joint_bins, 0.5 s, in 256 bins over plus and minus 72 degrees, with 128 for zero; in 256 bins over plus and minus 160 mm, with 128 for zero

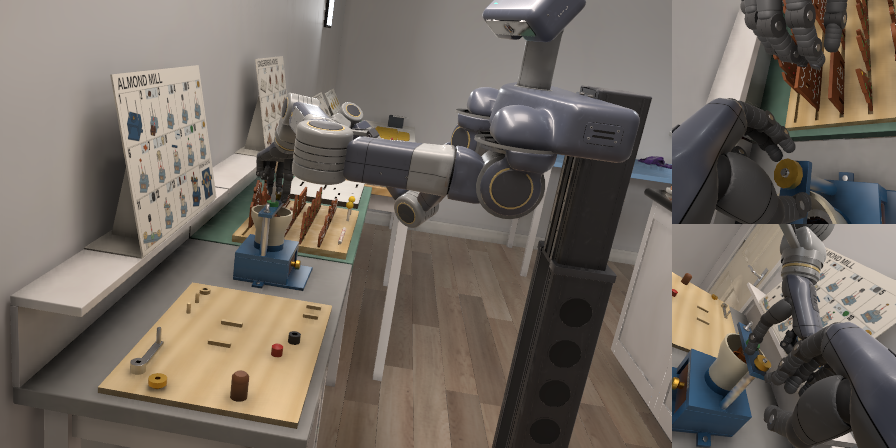R joints 58 48 -28 84 98 -102 -58, 470 -284 217, 22 48 -85, 31 79 53, 20, tips 15 30 124, 21 64 125, 4 64 125, -12 65 122, -28 67 109. L joints -2 91 -86 67 82 -58 12, 515 -177 180, 0 0 -100, -51 86 0, 40, tips 17 -18 125, 24 -73 126, 6 -73 125, -10 -40 66, -22 -39 58. Torso joints 588. Base. Camera 272 1210 549, 7 -95 -29, -99 -11 13

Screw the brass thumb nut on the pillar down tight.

128 128 128 128 128 128 128 52 128 128 128 128 128 128 128 128 128 128 128 128 128 128 128 128 128 128 128 128 128 128 94 127 126 128 128 128 128 128 128 128 128 128 128 128 128 129 128 128 128 128
